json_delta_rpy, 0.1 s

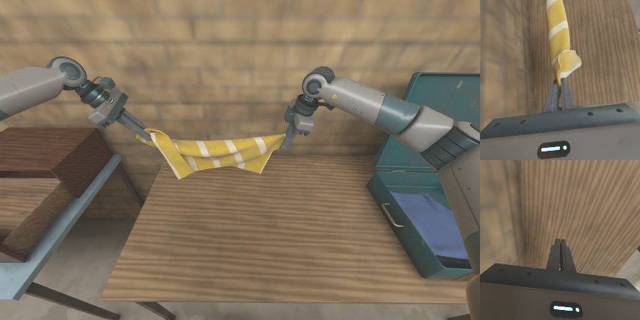R 693 -165 296, 15 19 -97, -99 0 -16, 3. L 691 335 347, 18 -47 -87, -98 0 -20, 7. Base. Head 0 42. Camera 141 1 725, 74 0 -67, 0 -100 0

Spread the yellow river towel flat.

{"right": {"position": {"x": 2.3, "y": -0.8, "z": 5.3}, "rotation": {"roll": -1.1, "pitch": -0.3, "yaw": -0.1}, "grip": 0.00}, "left": {"position": {"x": 2.0, "y": 0.2, "z": -5.7}, "rotation": {"roll": -0.3, "pitch": 0.0, "yaw": 0.0}}}
